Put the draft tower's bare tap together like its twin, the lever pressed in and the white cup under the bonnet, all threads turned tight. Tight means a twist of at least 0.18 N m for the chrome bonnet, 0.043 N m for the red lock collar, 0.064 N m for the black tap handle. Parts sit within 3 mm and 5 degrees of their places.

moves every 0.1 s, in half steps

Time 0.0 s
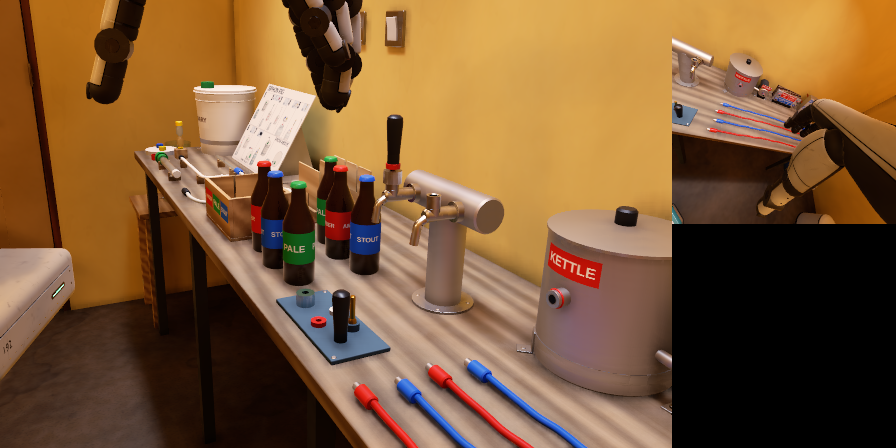C518 R479505368500600500600500507137t521485675i530648677m506649678r482650673l460647646e367444426

hold
Ri499500500m500498500
Ri497500500m500473498r500485502l500497502
Ri494500500m501437479r501441491l502469509
Ri493500499m502425446r502417458l509424494
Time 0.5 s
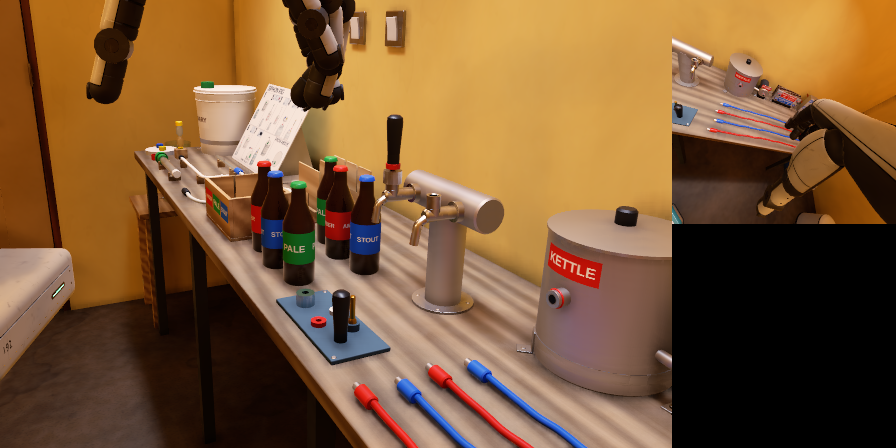C518 R479505368500600500600500507125t521485675i526648677m506613672r482623674l461636651e367444426

Rm503448440r503433425l510416453
Rm502480460r502472437l506450436
Rl501488453
R500500500m500499492r501500493l500502481
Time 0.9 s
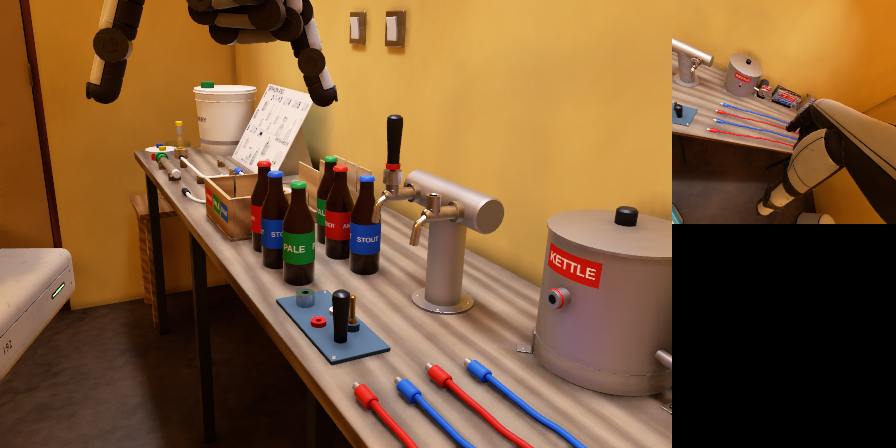C518 R479505368500600500600500507097t521484675i522643678m509562612r485557597l469554592e367444426

Ri500501500m500500494r500500497l501501494
Rt500506501i500496500l501501496
Rt500511501i500490500
Rt500514501i500488500
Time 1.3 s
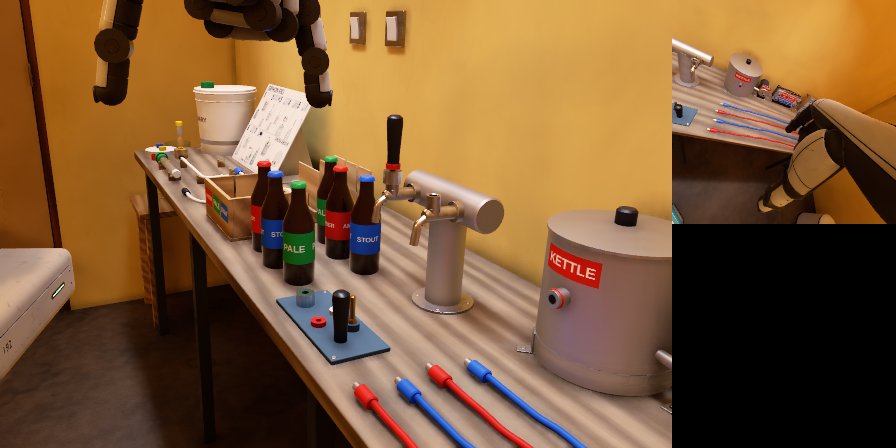C518 R479505368500600500600500507087t522491676i522637678m509562606r486557594l470555585e367444426

Rt500513500i500489500
Rt500512500i500488500
Rt500512500i500489500
Rt500512500i500489500
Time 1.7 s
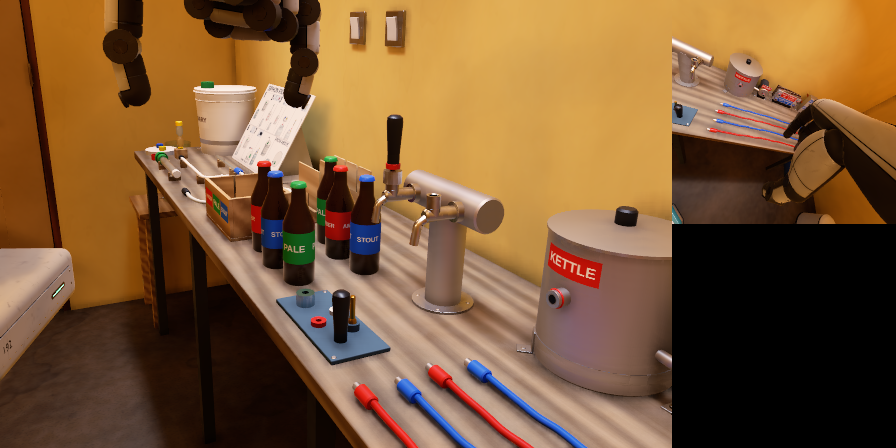C518 R479505368500600500600500507063t522508677i522621678m509562606r486557593l470555585e367444426

Rt500511500i500488494
Rt500509498i500488488 B506500500
Rt500509492i501489480 B520500500
Rt501510484i502490485 B535500500
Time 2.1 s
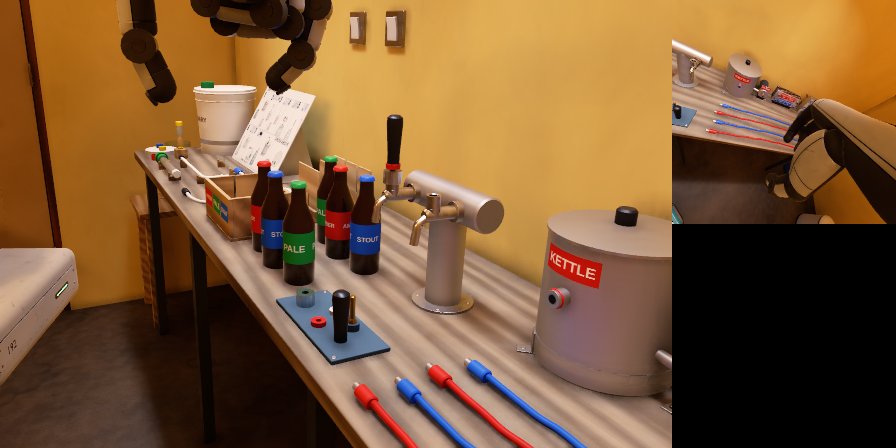C518 R481505368501600500600499507040t522522674i522604664m509562606r486557593l470555584e370444427

Rt500506488i502490492 B543500500
Rt500504491i501490499 B539500500
Rt501507492i500495500 B525500500
Rt502512494i501495500 B509500500
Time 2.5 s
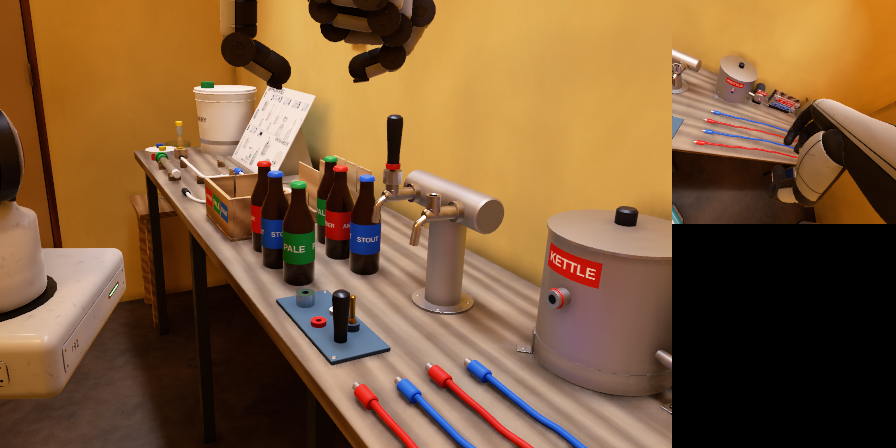C518 R500506369500600500600500507025t523531658i524593657m509562606r486557593l470555584e386444428

hold
Rt501507499i500496500
R500500500500500500500
hold
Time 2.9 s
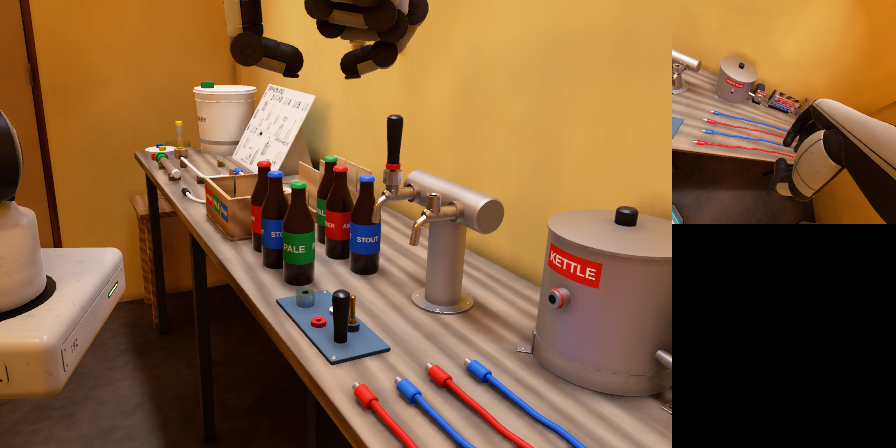C518 R498505369500600500600500507012t524542655i525589657m509561606r486557593l470555584e386444428

Rt500502500
hold
Rt500502500
Rt500500499i500497498m500500499
Rt500501500i500500499m500501500
R500500500
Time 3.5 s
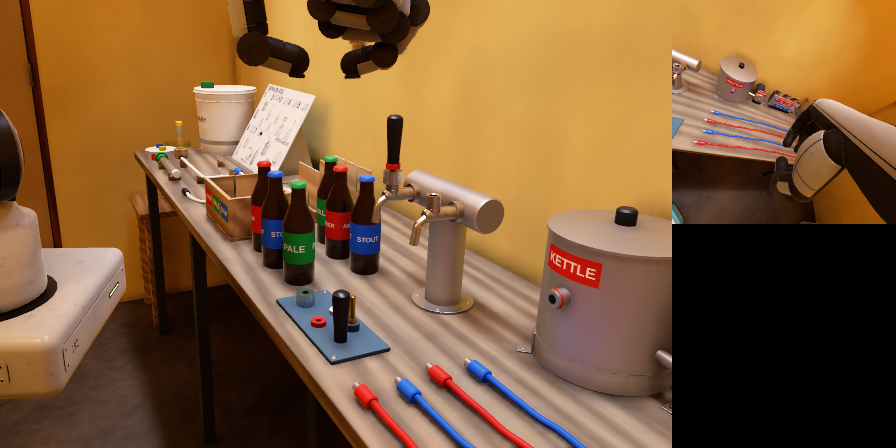C518 R498505369500600500600500507009t524544654i525588656m509561605r486557593l470555584e386444428

R500510500m500500501e500510500
R499526502e500526500
R499540502e500538500
R500548500e500542500
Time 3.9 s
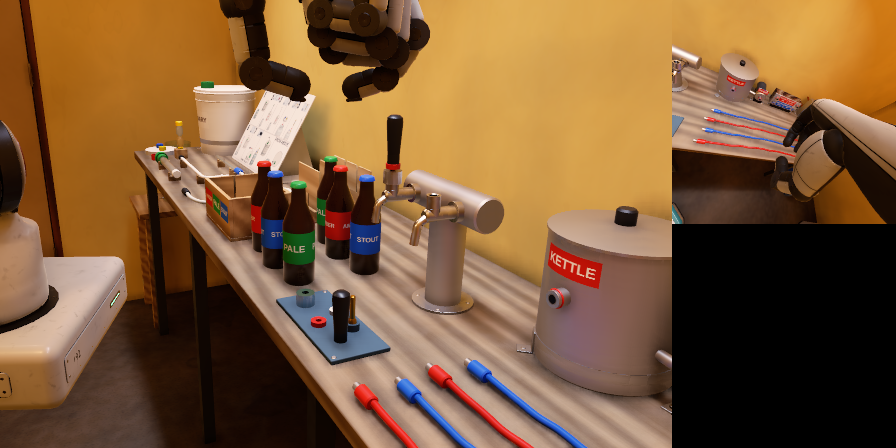C518 R498510369500600500600500507009t524545655i525589656m509562606r486557593l470555584e386448428

R498548499e500542500
R498544499e500542500
R500542500e500542500
R500540500e500540500
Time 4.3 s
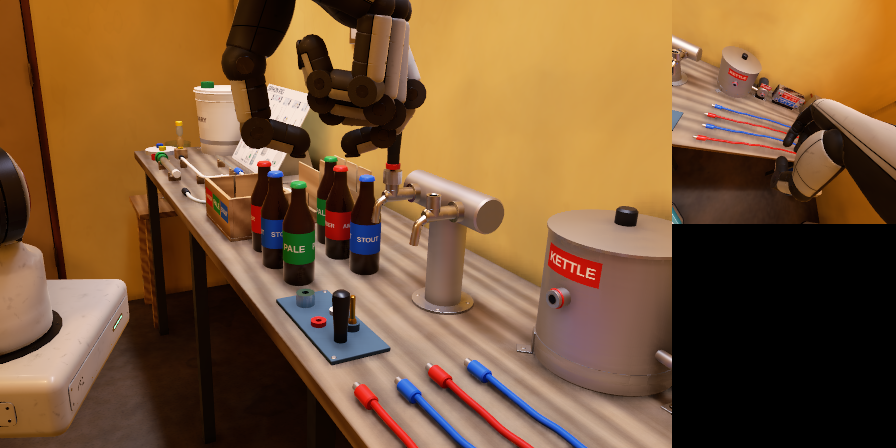C518 R499521369500600500600500507009t524545655i525589656m509561606r486557593l470555584e386458427

R499536502e500540500
R497538501e499542502
R500534500e500542500
R500524500e500536500
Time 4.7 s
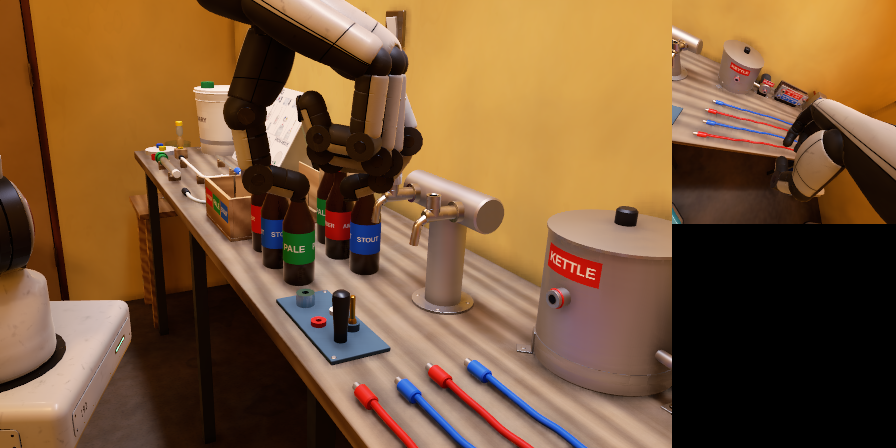C518 R498530369500600500600500507009t524545655i525589656m509561606r486557593l470555584e386467428

hold
hold
hold
hold
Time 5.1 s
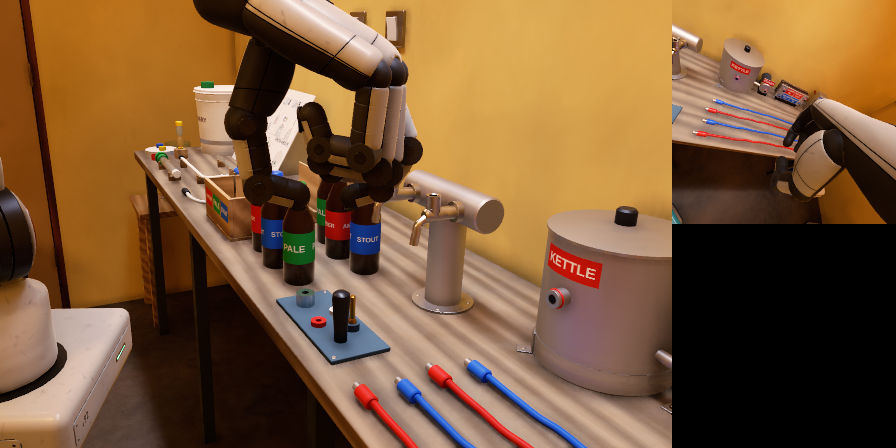C518 R498531369500600500600500507009t524545655i525589656m509561606r486557593l470555584e386469428

hold
R500510526500488500500
R500522557500472500500
R499534584500458500500
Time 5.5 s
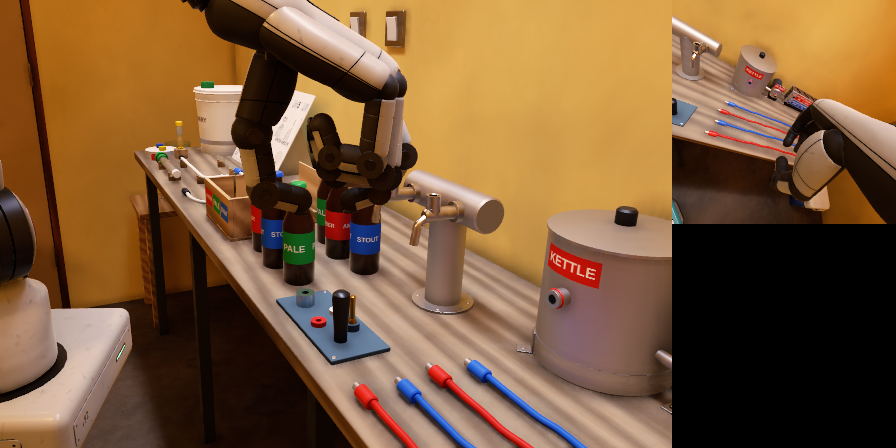C518 R499534377500600500598500521009t524545655i525589656m509561606r486557593l470555584e385469428

R499540602500450500500
R501546614500446500500
R501548614503444499500
R500548616504442500500
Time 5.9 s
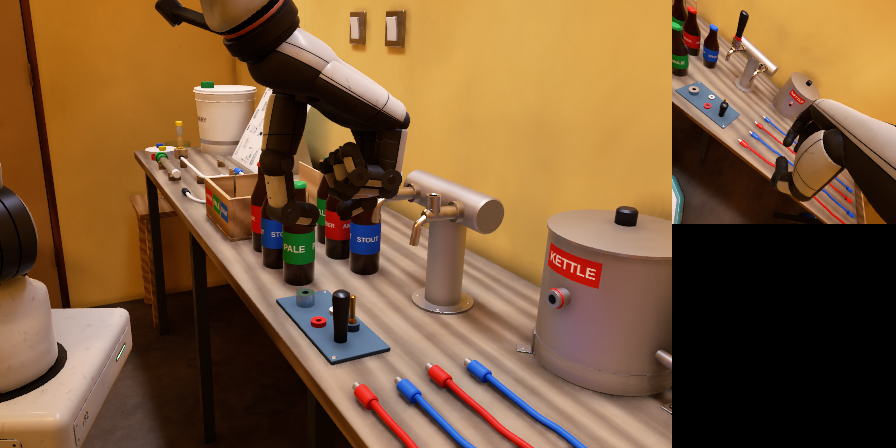C518 R499545402500600499580501559009t524545655i525589656m509561606r486557593l470555584e384469428

R501548614503442499500
R500546616503444499500
R500548619504442500500
R500548619504442500500
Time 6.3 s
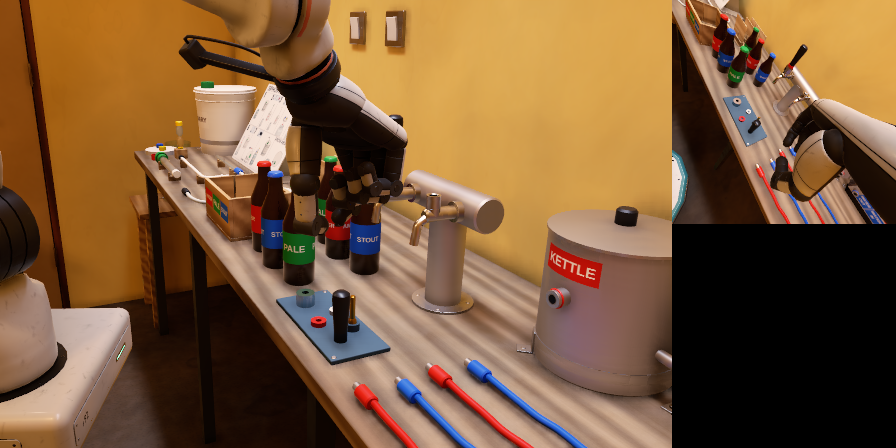C518 R499555428500600499547501588009t524545655i525589656m509561606r486557593l470555584e389469424

R501548617503444499500
R501548614503444499500
R501550617504442500500
R506556613504440500500
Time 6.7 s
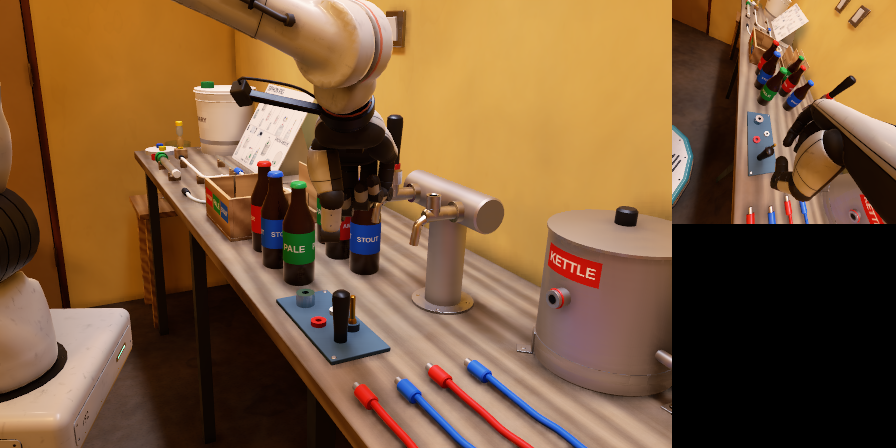C518 R500566454500600499505501600009t524545655i525589656m509561606r486557593l470555584e402470423

R513562603504440500500
R526572583504442500500
R537578561503446499500
R536570537503458499500
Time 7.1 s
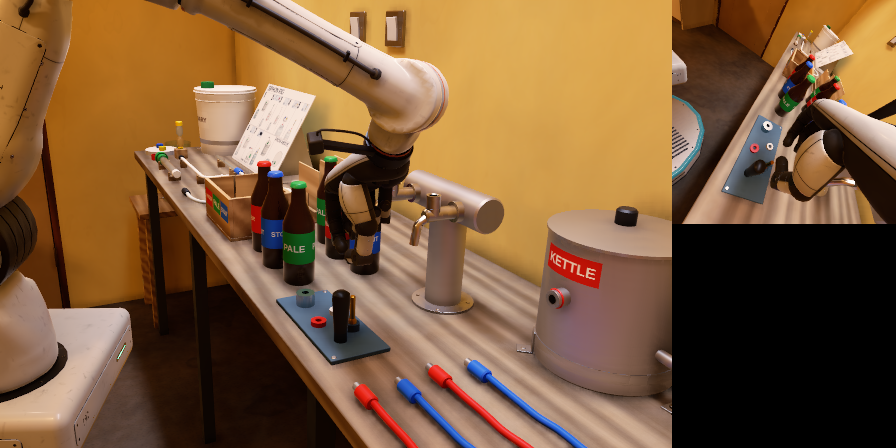C518 R505580469500600499467501594009t524545655i525589656m509561606r486557593l470555584e426476428

R527550517503472499500
R514524504503486499500
hold
hold
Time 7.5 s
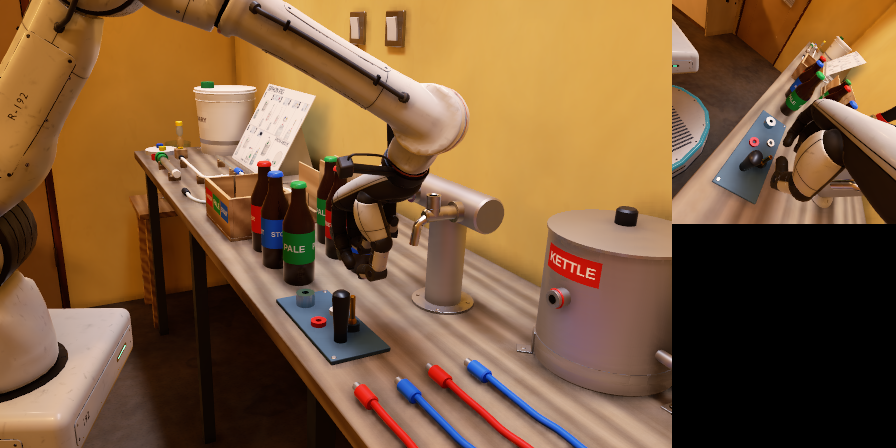C518 R509587472500600500455500589009t524545655i525589656m509561606r486557593l470555584e435481430

hold
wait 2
R499496497
hold
hold
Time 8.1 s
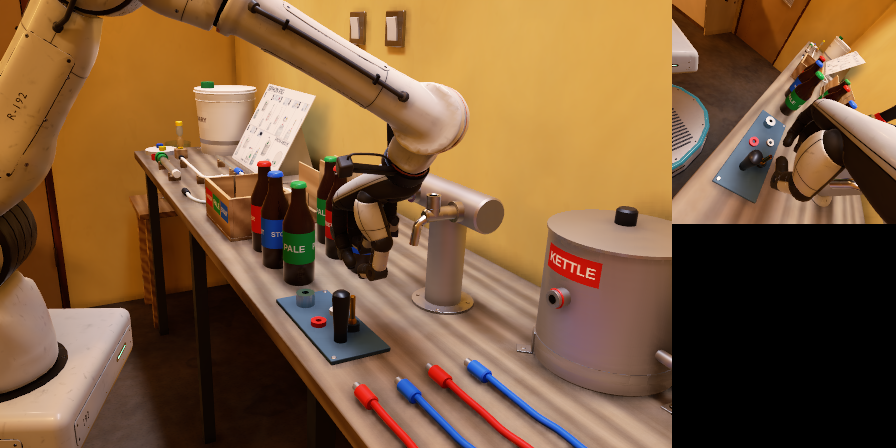C518 R509587472500600500455500589009t524545655i525589656m509561606r486557593l470555584e435481430

hold
R494514498
R489532498
R489538498
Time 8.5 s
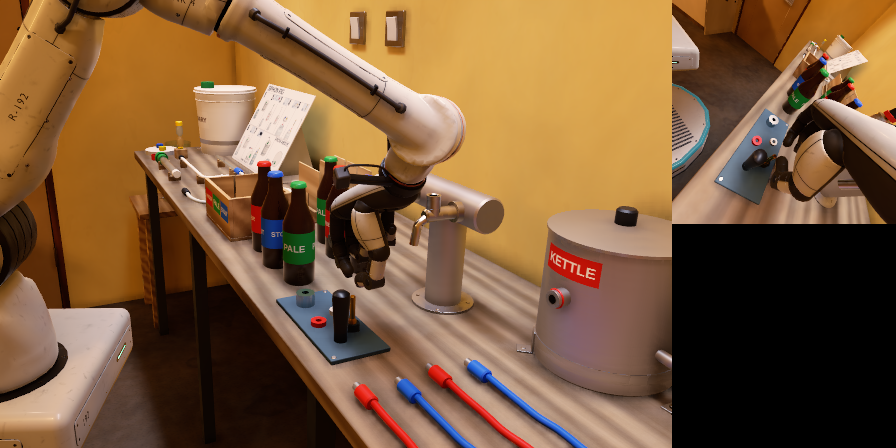C518 R508592471500600500455500589009t524545655i525589656m509561606r486557593l470555584e436481430

R494538498
R497536498
R497534498
R499524497
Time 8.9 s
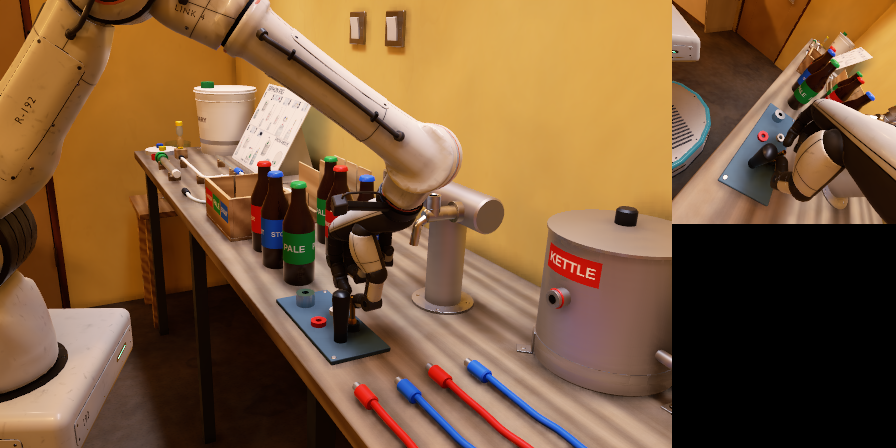C518 R507600471499600500455500589009t524545655i525589656m509561606r486557593l470555584e439483431

R499516497t500503500i500498500
R498506499t500505500i501495500
hold
Rt500503500i501495500
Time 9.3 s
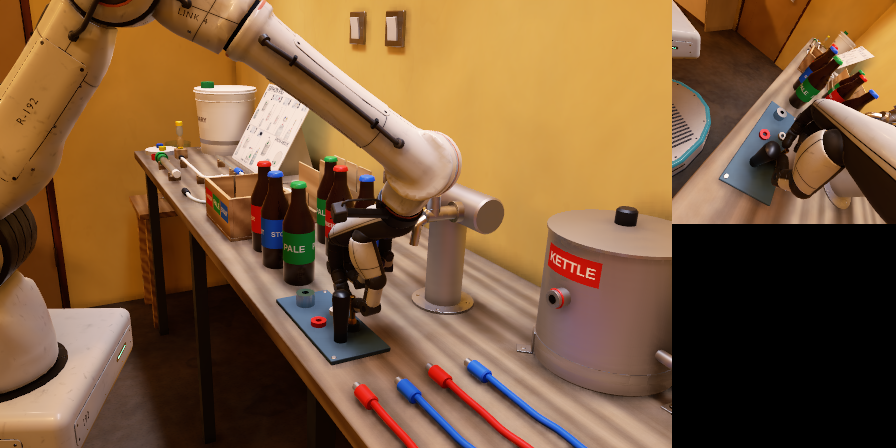C518 R508601471500600500455500589003t524549655i526585656m509561606r486557593l470555584e440484431

Rt500502500i500495500
Rt500503500i500495500
Rt500503500i500495500
Rt500504500i501495500
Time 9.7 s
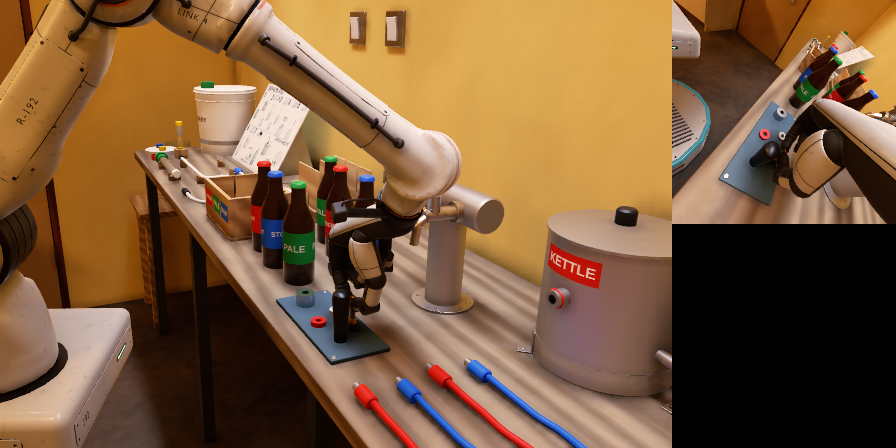C518 R508601471500600500455500589000t524552655i526579657m509561606r486557593l470555584e440484431

Rt500502498i500497498m500501499
R498494499t501510494i502490494m500500496r500501497l500501497
R498472499t503518490i504483489m500499495r500500496l501500496
R498444499t503520489i504481488m500500495r500500496l501501496
R499414497498502499500t503520490i504481489m500500495r500500496l501501496
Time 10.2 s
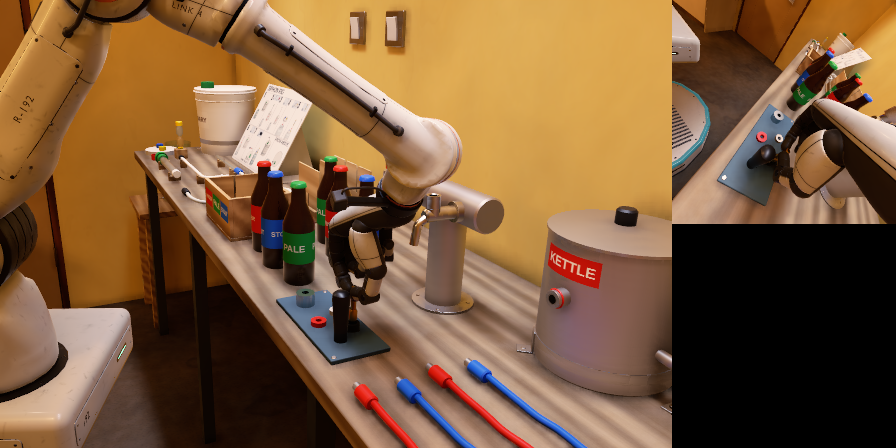C518 R508595471500600500455500589000t525554654i526578656m509561600r486557589l470556581e437482430

R501394498500506500500m500500496r500501496
R510382504500506500500i504480488m500500496r500501496l501501497
R522380507499506502500t503520489m500500496r500501496l500501497
R542392512499506502500m500500496r500501496l500501497
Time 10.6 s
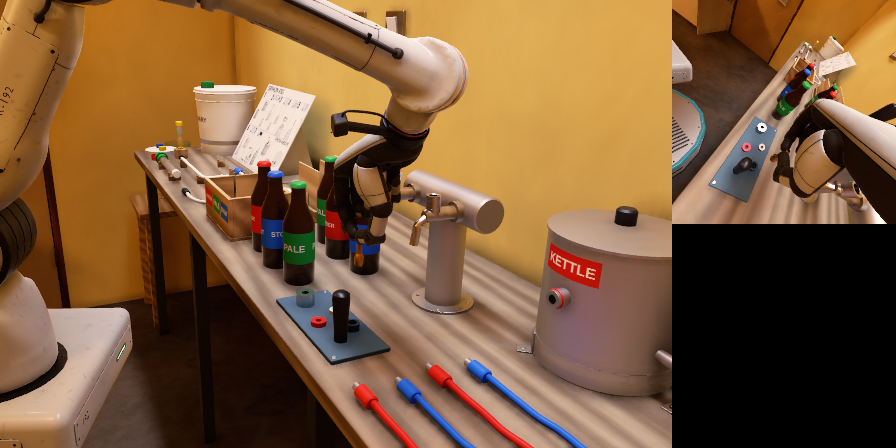C518 R510571472501600500459500591000t524554654i527578657m509562595r486558584l470558576e430478429

R562398518499506502500m500500496r500501496l500501497
R574408521499506502500
R578414523m500502498r500502498l500501498
R572426522500504500500
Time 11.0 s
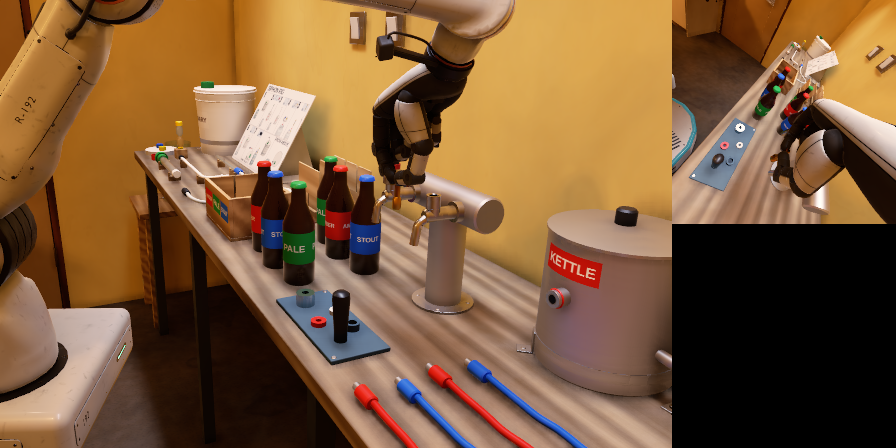C518 R525550477500600500462500592000t524554654i527578657m509562591r486559581l469559573e441485431

R560440517500504500500
R551458513501504498500m500501499r499502499
R536496511501504498500
R522520507501504498500
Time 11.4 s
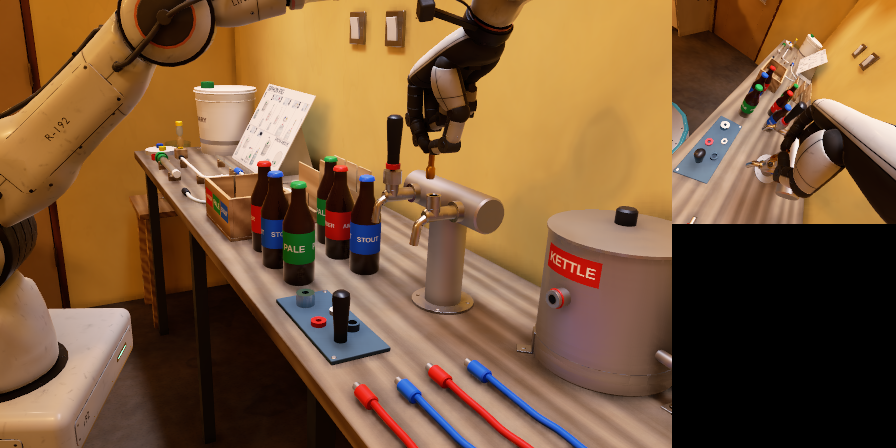C518 R537542480500600500465500594000t524554654i527578657m509564589r486561579l469560572e453495434

R508516503
hold
R498498499
hold
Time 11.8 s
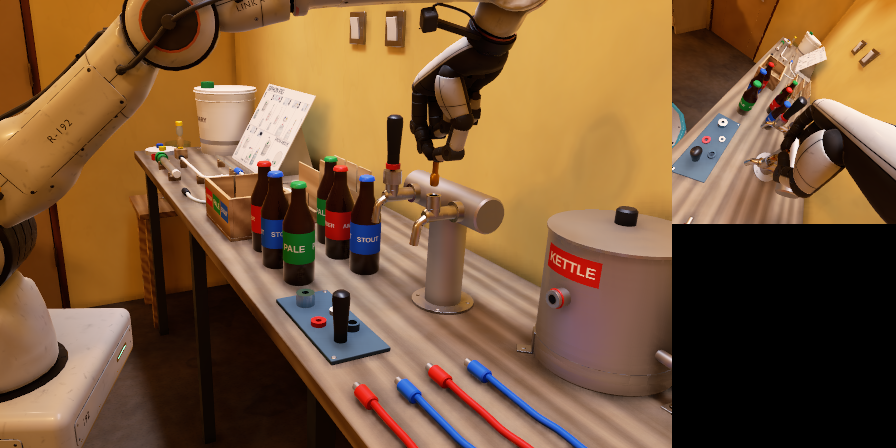C518 R538544480500600500466500594000t524554654i527578657m509564589r486561579l469560572e453495434

hold
R498510496
R497520493t504524486i505477484
R496520495t504525486i505476483
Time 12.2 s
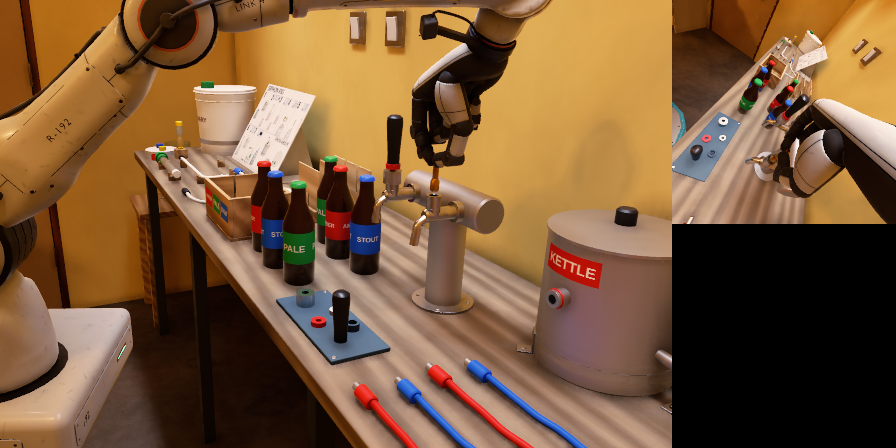C518 R538547480500600500466500594000t524554654i526578657m509564589r486561579l469560572e453495434

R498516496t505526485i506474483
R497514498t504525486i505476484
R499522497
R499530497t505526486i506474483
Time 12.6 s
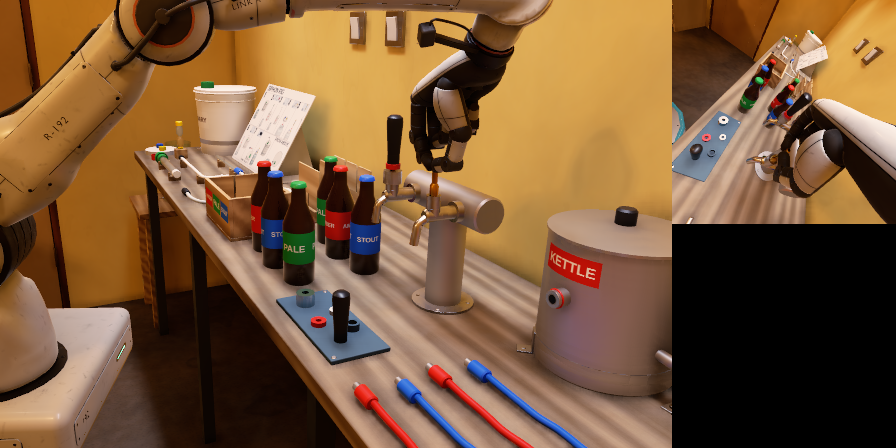C518 R538548480501600500466500594000t524554653i527578656m509564589r486561579l469560572e452494433

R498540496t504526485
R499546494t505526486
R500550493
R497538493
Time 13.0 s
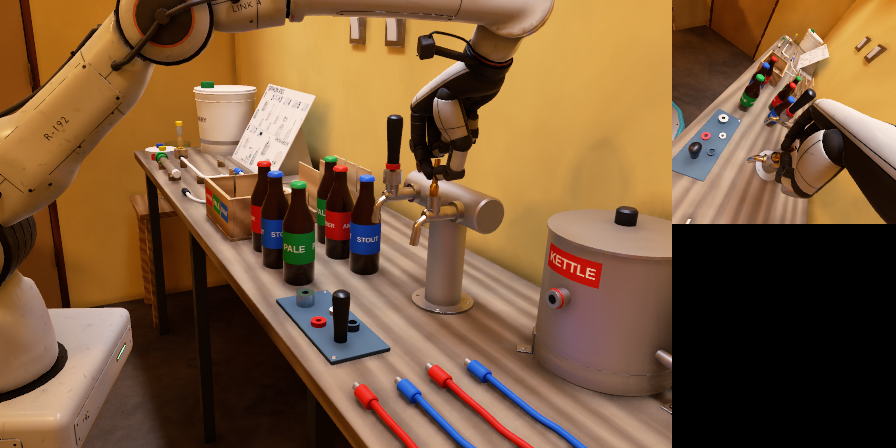C518 R538553481501600500466500594000t521555652i526579657m509564589r486561579l469560572e452494434

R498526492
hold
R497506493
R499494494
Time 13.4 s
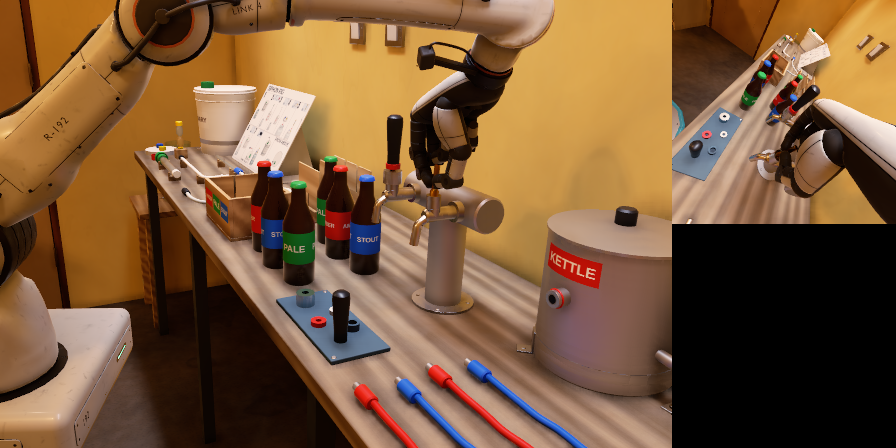C518 R538555480501600501466500594000t522556653i526579658m509564589r486561579l469560572e452494433

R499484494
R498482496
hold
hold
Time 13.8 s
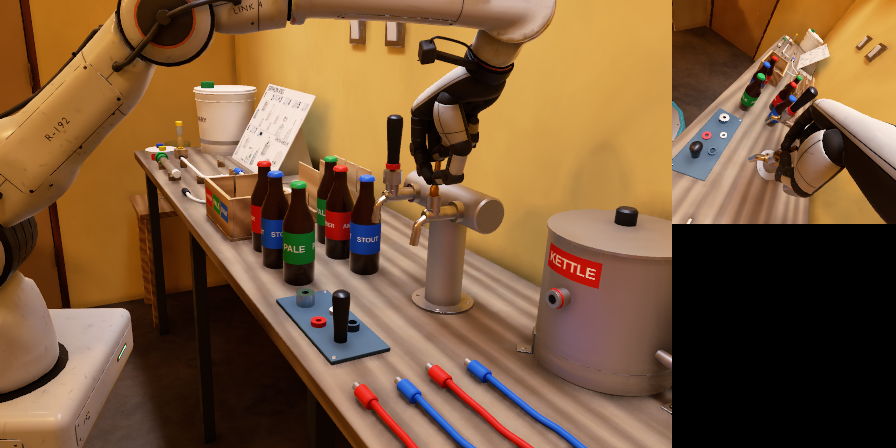C518 R538553480501600500466500594000t522556654i526579658m509564589r486561579l469560572e452494433

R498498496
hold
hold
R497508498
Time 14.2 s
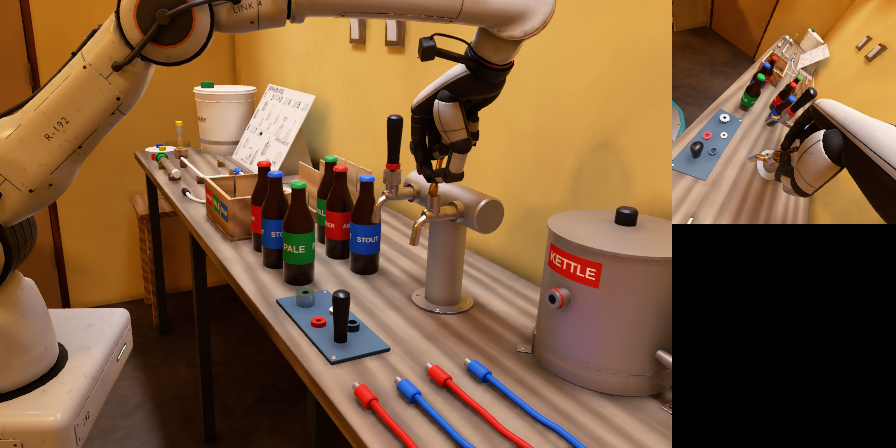C518 R538553480501600500466500594000t522556653i526579658m509564589r486561579l469560572e452494433

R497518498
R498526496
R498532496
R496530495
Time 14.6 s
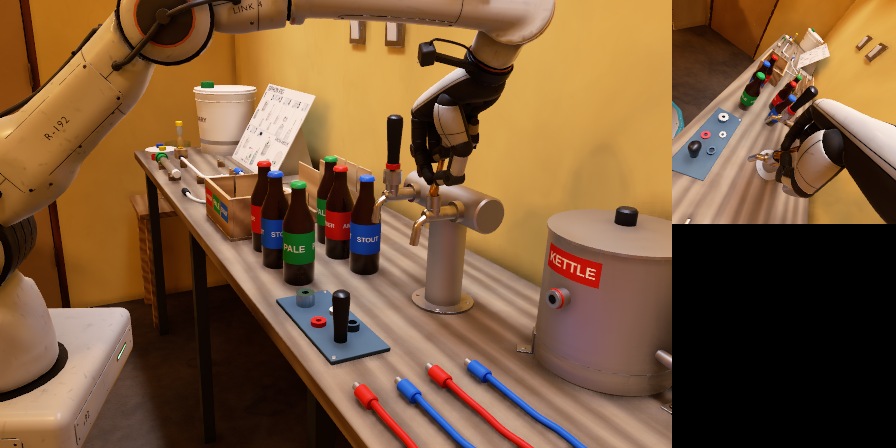C518 R538554481501600501466500594000t521556653i526579658m509565589r486561579l469560572e452494434

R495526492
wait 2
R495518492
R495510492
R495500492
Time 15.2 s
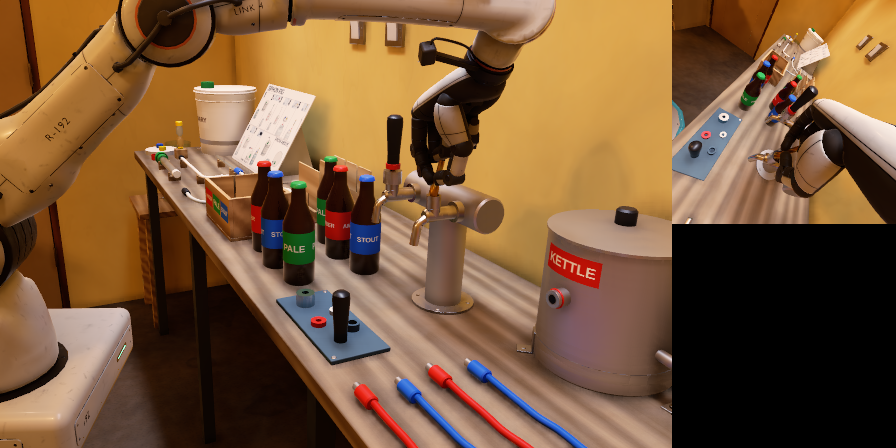C518 R538554481501600500466500594000t521556653i526579658m509565589r486561579l469560572e452494434

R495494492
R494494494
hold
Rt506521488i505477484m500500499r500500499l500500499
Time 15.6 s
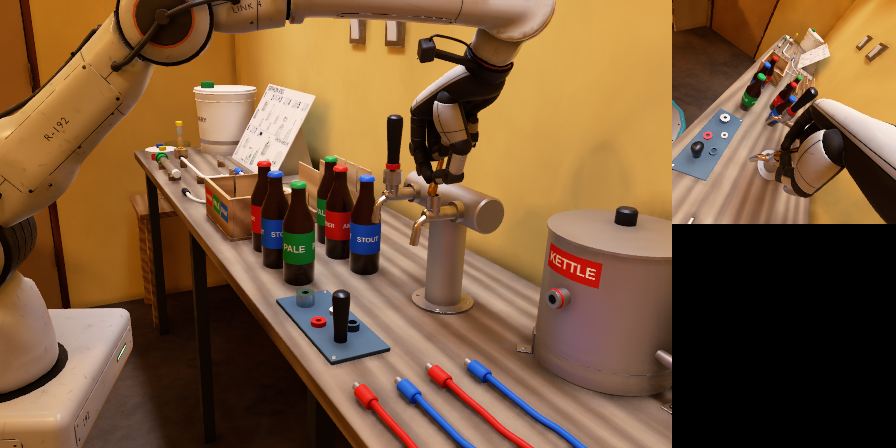C518 R538553480500600500466500594000t521556653i526579658m509564589r486561579l469560572e452494433

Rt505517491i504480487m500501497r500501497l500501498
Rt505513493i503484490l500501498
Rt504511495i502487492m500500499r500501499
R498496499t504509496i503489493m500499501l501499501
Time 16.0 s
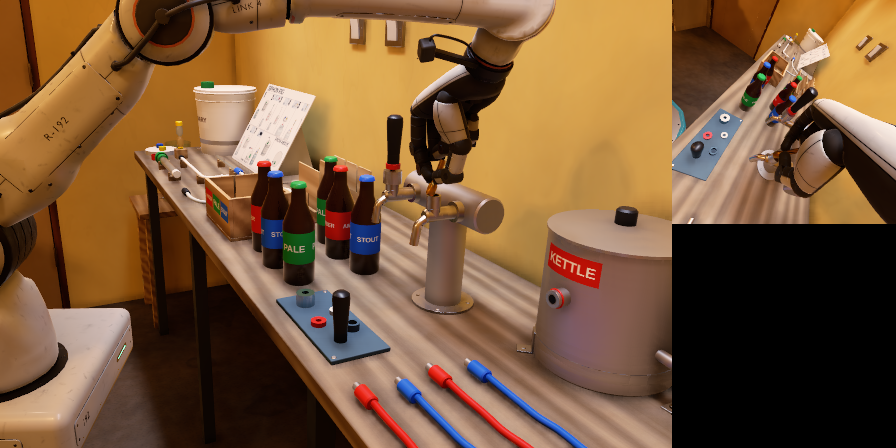C518 R538553480500600500466500594000t522555654i526578658m509565586r486562577l468561570e452494433

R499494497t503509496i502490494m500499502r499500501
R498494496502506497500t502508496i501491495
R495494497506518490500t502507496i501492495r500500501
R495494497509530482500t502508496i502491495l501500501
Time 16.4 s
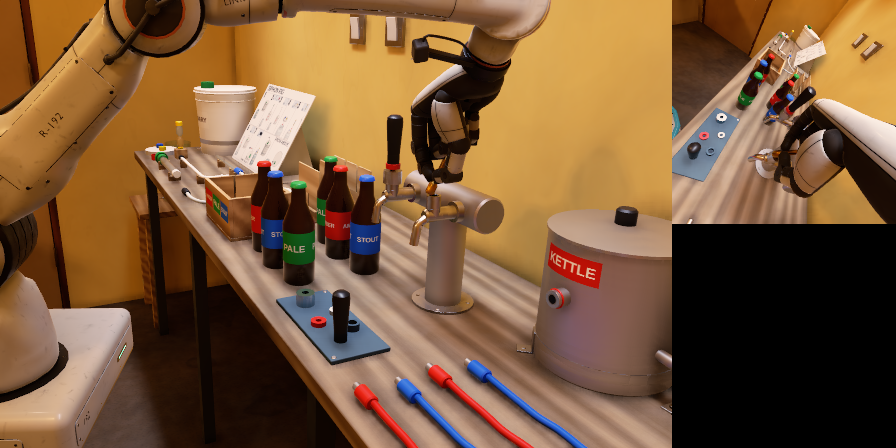C518 R538552480503600502472499596000t523555654i526578657m509564588r485562578l468560571e448490432

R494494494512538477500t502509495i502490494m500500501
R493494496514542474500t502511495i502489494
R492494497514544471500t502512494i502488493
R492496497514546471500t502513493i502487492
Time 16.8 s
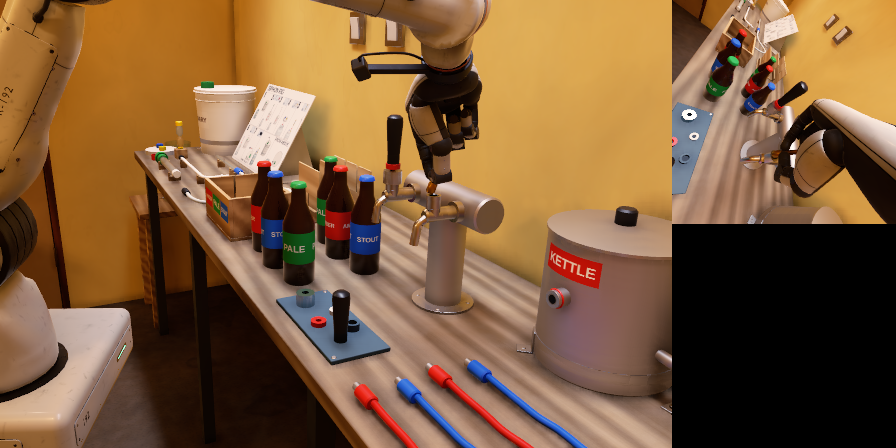C518 R538552480522597506502493600000t523555654i526578657m509564589r486562579l469560572e427477428

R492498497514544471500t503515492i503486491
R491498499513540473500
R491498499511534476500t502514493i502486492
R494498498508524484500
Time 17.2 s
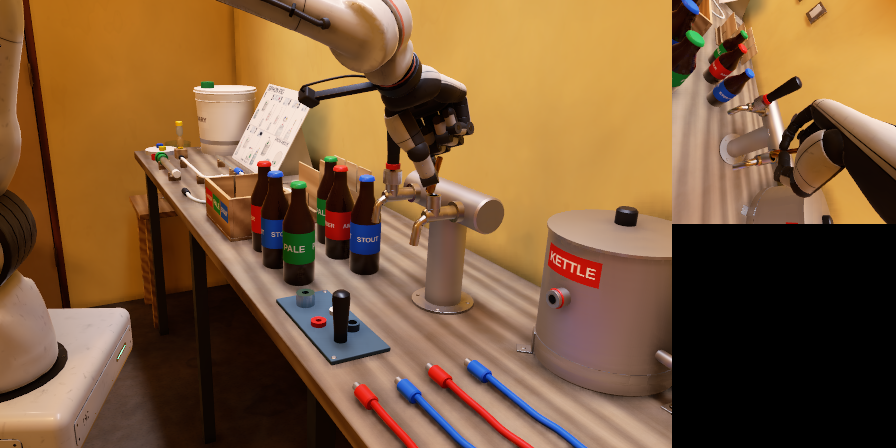C518 R538551480541591505529481594000t523555654i528578657m509564589r486562579l469560572e408471427

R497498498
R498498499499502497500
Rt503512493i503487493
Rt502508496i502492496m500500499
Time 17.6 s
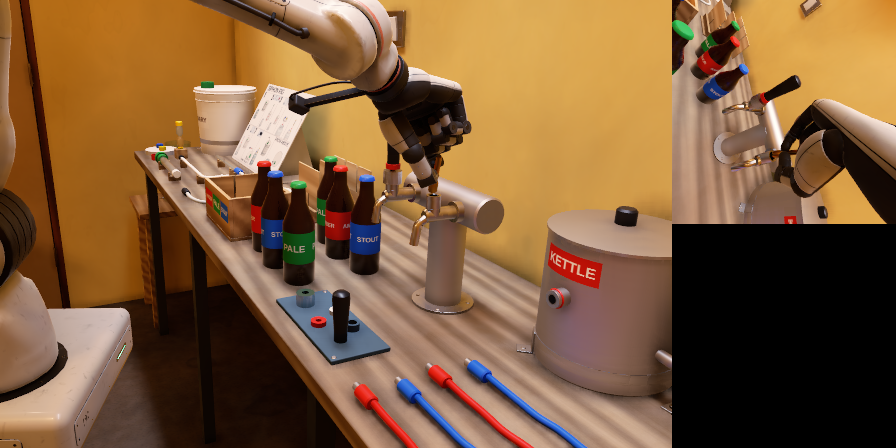C518 R538551479545589504533479592000t523555654i526578657m509564589r486562579l469560572e405470426

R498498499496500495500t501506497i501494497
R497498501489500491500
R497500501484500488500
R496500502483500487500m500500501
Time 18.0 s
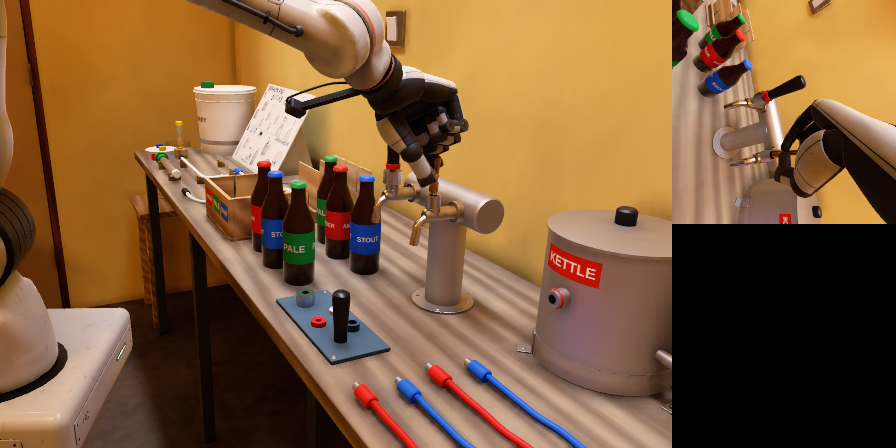C518 R538551479550587498532484593000t523555654i526578658m509564588r486562579l469560572e403470426

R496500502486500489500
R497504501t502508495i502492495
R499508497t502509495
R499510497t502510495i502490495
